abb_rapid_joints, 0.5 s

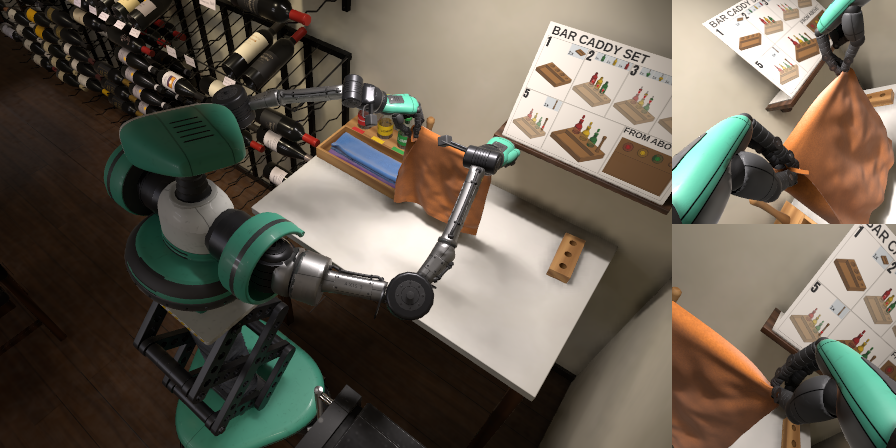R joints 81 70 -47 85 73 -62 10, 625 -437 334, 32 2 -95, 95 2 32, 0, tips 19 45 121, 25 56 126, 6 48 122, -10 43 56, -22 42 51. L joints 105 -1 -78 63 65 -49 29, 618 -211 336, 29 -25 -92, -68 62 -38, 0, tips 15 -36 125, 24 -48 125, 6 -47 125, -10 -43 56, -22 -41 51. Torso joints 237. Base. Camera -306 -697 1169, 49 41 -77, 63 -78 -1
T_ROB_R: MoveAbsJ [81.5,69.7,-46.9,85.1,73.0,-62.1,10.0], vmax, fine, tool0;
T_ROB_R: g_MoveTo 0.0;
T_ROB_R: Set_thumb [19.3,45.4,121.5];
T_ROB_R: Set_index [24.5,56.3,125.8];
T_ROB_R: Set_middle [5.9,48.4,122.3];
T_ROB_R: Set_ring [-9.9,42.6,56.1];
T_ROB_R: Set_little [-22.0,41.9,50.9];
T_ROB_L: MoveAbsJ [104.6,-0.5,-77.7,63.1,65.1,-49.5,28.9], vmax, fine, tool0;
T_ROB_L: g_MoveTo 0.0;
T_ROB_L: Set_thumb [14.7,-36.3,124.8];
T_ROB_L: Set_index [24.1,-47.7,124.7];
T_ROB_L: Set_middle [6.2,-46.6,125.2];
T_ROB_L: Set_ring [-10.4,-43.1,55.7];
T_ROB_L: Set_little [-22.0,-41.5,50.6];
Set_torso [237.0];
Set_base [0.0,0.0,0.0];

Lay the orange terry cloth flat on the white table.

T_ROB_R: MoveAbsJ [80.8,71.2,-46.5,85.8,74.1,-61.7,9.5], vmax, fine, tool0;
T_ROB_R: Set_thumb [20.1,74.9,103.5];
T_ROB_R: Set_index [19.2,35.0,115.6];
T_ROB_R: Set_middle [4.4,35.6,114.1];
T_ROB_R: Set_ring [-10.1,41.9,56.8];
T_ROB_R: Set_little [-21.5,42.1,51.5];
T_ROB_L: MoveAbsJ [101.3,2.4,-75.4,65.0,73.1,-42.7,14.1], vmax, fine, tool0;
T_ROB_L: Set_thumb [21.3,-79.0,101.6];
T_ROB_L: Set_index [17.5,-30.4,115.7];
T_ROB_L: Set_middle [2.8,-27.6,112.2];
T_ROB_L: Set_ring [-10.6,-43.4,55.6];
T_ROB_L: Set_little [-21.6,-41.5,50.6];
